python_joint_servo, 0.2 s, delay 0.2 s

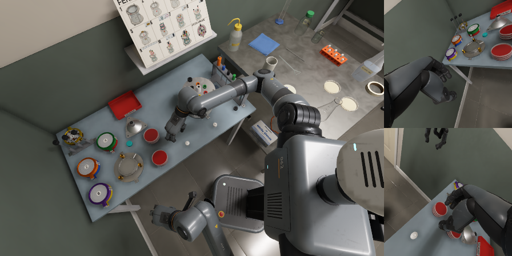R joints 12 63 -18 124 75 -64 -17, 501 -213 231, 2 1 -100, 54 84 1, 44, tips 17 16 124, 26 77 125, 6 77 125, -13 40 66. L joints 9 27 -34 133 2 -97 45, 475 131 245, 1 1 -100, -100 -3 -1, 37, tips 17 -20 124, 26 -73 125, 6 -73 125, -13 -40 66. Torso joints 782. Base. Camera 360 86 1043, 9 -39 -92, -99 -17 -2
right.servo_j([0.207, 1.096, -0.313, 2.163, 1.304, -1.111, -0.289])
right.gripper.move(0.044)
right.move_thumb(0.017, 0.016, 0.124)
right.move_index(0.026, 0.077, 0.125)
right.move_middle(0.006, 0.077, 0.125)
right.move_ring(-0.013, 0.040, 0.066)
left.servo_j([0.161, 0.475, -0.586, 2.327, 0.032, -1.693, 0.792])
left.gripper.move(0.037)
left.move_thumb(0.017, -0.020, 0.124)
left.move_index(0.026, -0.073, 0.125)
left.move_middle(0.006, -0.073, 0.125)
left.move_ring(-0.013, -0.040, 0.066)
torso.move(0.782)
base.move(0.000, 0.000, 0.000)

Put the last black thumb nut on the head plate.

right.servo_j([-0.007, 1.198, -0.147, 2.104, 1.634, -1.166, -0.838])
left.servo_j([0.162, 0.475, -0.588, 2.326, 0.031, -1.694, 0.792])
left.move_index(0.026, -0.074, 0.125)
left.move_ring(-0.013, -0.040, 0.067)
